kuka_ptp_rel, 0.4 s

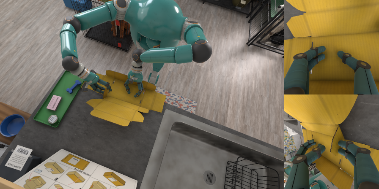R joints 104 61 -62 77 -57 75 -62, 592 -91 63, -4 64 -76, 16 -75 -64, 32, tips 0 -25 145, 12 25 147, -12 24 146. L joints 142 46 -106 115 -104 72 9, 532 48 22, 55 10 -83, -1 -99 -13, 31, tips 0 24 145, 12 -24 147, -12 -24 146. Torso joints 392. Base. Camera 862 175 829, -39 -8 -92, -37 92 8

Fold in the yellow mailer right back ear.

R: PTP_REL {A1 2.42, A2 -2.11, A3 -3.44, A4 -0.31, A5 0.71, A6 -2.48, A7 23.33}
R: GRIP(31.1)
R: SET_middle({middle_x 0.0, middle_y 0.3, middle_z 1.1})
L: GRIP(45.0)
